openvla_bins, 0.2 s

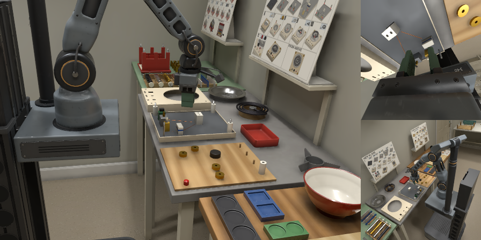R 26 -63 1088, -5 91 40, -14 39 -91, 32. Base. Camera 501, 5 -92 -40

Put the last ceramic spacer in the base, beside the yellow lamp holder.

154 141 101 126 150 137 86 128 128 128
